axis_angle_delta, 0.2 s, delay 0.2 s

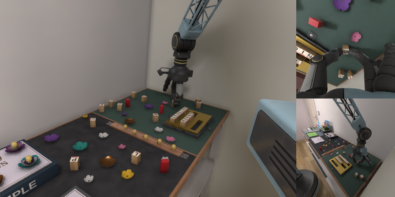R 798 303 40, 5 1 -100, 98 20 5, 14, tips 0 -20 175, 30 116 164, 0 17 177, -30 114 166. Base. Camera -102 374 394, 93 6 -37, 9 -99 6

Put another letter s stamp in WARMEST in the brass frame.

position: 0.0 0.0 0.4; gripper: 0.0; thumb: 0.0 1.7 -0.7; index: 0.0 -1.3 0.8; middle: 0.0 -2.6 -1.2; ring: 0.0 -1.3 0.8
base: 0.0 0.0 0.0
